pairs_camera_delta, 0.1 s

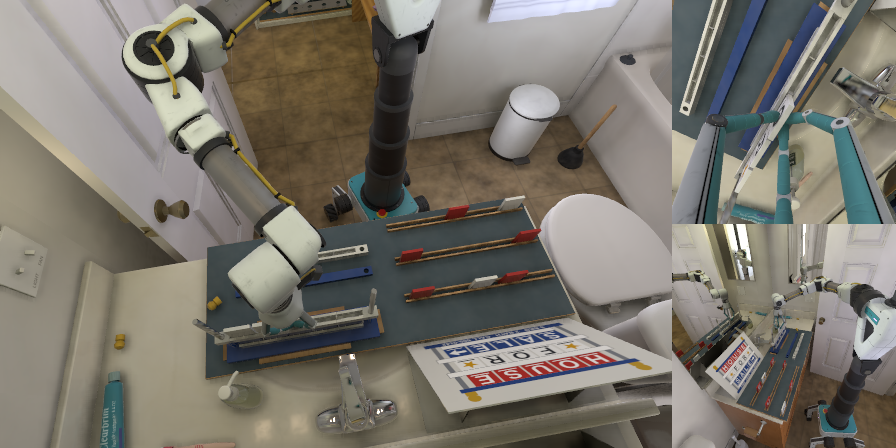R -90 210 766, 5 46 89, 16 88 -46, 3, tips 0 -13 199, 4 3 198, -5 3 197. Base. Camera 945, -5 -47 -88

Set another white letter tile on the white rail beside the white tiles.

position x=+1 y=+3 z=+6 rotation rx=-0.1 ry=+0.0 rz=+0.0 grip=+6 thumb thumb_x=+0 thumb_y=+20 thumb_z=-8 index index_x=-7 index_y=-15 index_z=-6 middle middle_x=+7 middle_y=-14 middle_z=-5 | base forward=+0 left=+0 turn_left=+0.0
